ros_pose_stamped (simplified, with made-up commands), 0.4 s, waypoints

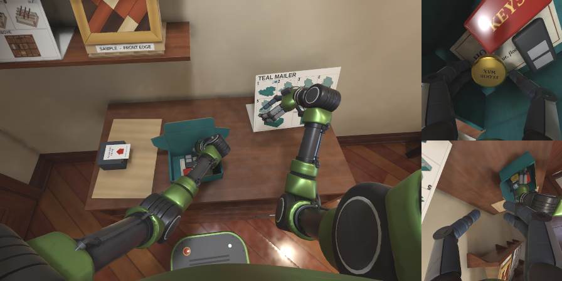R 574 -280 301, 19 60 -78, -88 45 13, 40, tips 0 -29 146, 12 28 147, -12 28 147. L 514 -26 32, 0 0 -100, 67 74 0, 66, tips 0 39 145, 12 -44 146, -12 -43 146. Base. Camera 100 -9 956, 49 -6 -87, -11 -99 0
right_pose: {position: {x: 0.5744, y: -0.2803, z: 0.3012}, orientation: {x: -0.474, y: 0.815, z: 0.222, w: 0.248}}
right_gripper: {position: 0.0404}
right_thumb: {thumb_x: 0.0000, thumb_y: -0.0293, thumb_z: 0.1456}
right_index: {index_x: 0.0115, index_y: 0.0281, index_z: 0.1467}
right_middle: {middle_x: -0.0115, middle_y: 0.0283, middle_z: 0.1467}
left_pose: {position: {x: 0.5140, y: -0.0264, z: 0.0319}, orientation: {x: 0.359, y: 0.933, z: 0.002, w: 0.001}}
left_gripper: {position: 0.0658}
left_thumb: {thumb_x: 0.0000, thumb_y: 0.0394, thumb_z: 0.1447}
left_index: {index_x: 0.0115, index_y: -0.0444, index_z: 0.1465}
left_middle: {middle_x: -0.0115, middle_y: -0.0426, middle_z: 0.1464}
base: {forward: 0.0000, left: 0.0000, turn_left: 0.000}

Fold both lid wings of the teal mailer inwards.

right_pose: {position: {x: 0.5744, y: -0.2799, z: 0.3018}, orientation: {x: -0.474, y: 0.815, z: 0.222, w: 0.247}}
right_gripper: {position: 0.0397}
right_thumb: {thumb_x: 0.0000, thumb_y: -0.0287, thumb_z: 0.1457}
right_index: {index_x: 0.0115, index_y: 0.0285, index_z: 0.1469}
right_middle: {middle_x: -0.0115, middle_y: 0.0282, middle_z: 0.1468}
left_pose: {position: {x: 0.5139, y: -0.0271, z: 0.0471}, orientation: {x: 0.353, y: 0.936, z: 0.002, w: -0.001}}
left_gripper: {position: 0.0716}
left_thumb: {thumb_x: 0.0000, thumb_y: 0.0443, thumb_z: 0.1450}
left_index: {index_x: 0.0115, index_y: -0.0439, index_z: 0.1465}
left_middle: {middle_x: -0.0115, middle_y: -0.0449, middle_z: 0.1463}
base: {forward: 0.0001, left: -0.0004, turn_left: 0.000}
